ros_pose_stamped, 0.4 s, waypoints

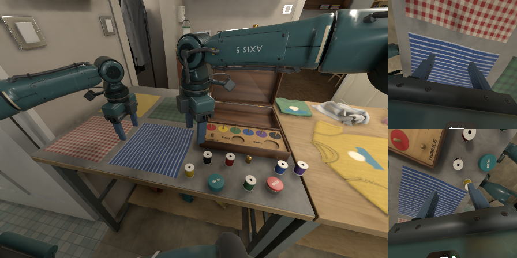R 438 83 124, -1 0 -100, -80 -59 0, 64. L 472 332 63, 0 1 -100, 100 -2 0, 71. Base. Head 12 38. Camera 114 18 390, 77 16 -61, 21 -98 0
right_pose: {position: {x: 0.4377, y: 0.0830, z: 0.1242}, orientation: {x: -0.893, y: 0.450, z: 0.004, w: 0.000}}
right_gripper: {position: 0.0640}
left_pose: {position: {x: 0.4724, y: 0.3316, z: 0.0629}, orientation: {x: -0.713, y: -0.702, z: -0.002, w: 0.003}}
left_gripper: {position: 0.0710}
base: {forward: 0.0000, left: 0.0000, turn_left: 0.000}
head: {pan: 0.208, tilt: 0.662}

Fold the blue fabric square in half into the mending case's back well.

right_pose: {position: {x: 0.4601, y: 0.1233, z: 0.1063}, orientation: {x: -0.816, y: 0.578, z: 0.003, w: 0.003}}
right_gripper: {position: 0.0610}
left_pose: {position: {x: 0.4726, y: 0.3316, z: 0.0576}, orientation: {x: -0.713, y: -0.701, z: -0.002, w: 0.003}}
left_gripper: {position: 0.0670}
base: {forward: 0.0000, left: -0.0001, turn_left: 0.000}
